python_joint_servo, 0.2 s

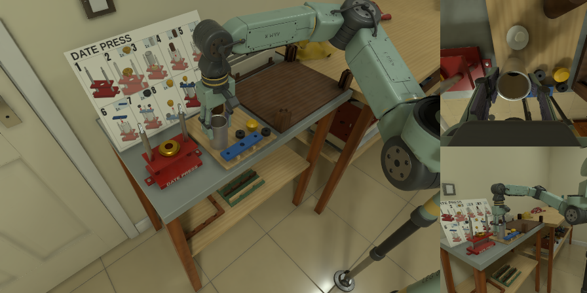R joints 46 109 -81 107 -69 93 -99, 678 84 82, 0 0 -100, -31 -95 0, 55. Torso joints 607. Base. Camera 331 482 575, 44 -51 -74, -78 -62 -4
arm.servo_j([0.808, 1.906, -1.413, 1.871, -1.205, 1.615, -1.729])
arm.gripper.move(0.055)
torso.move(0.607)
base.move(0.000, 0.000, 0.000)

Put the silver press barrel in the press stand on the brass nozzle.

arm.servo_j([0.808, 1.907, -1.411, 1.870, -1.203, 1.617, -1.729])
arm.gripper.move(0.045)
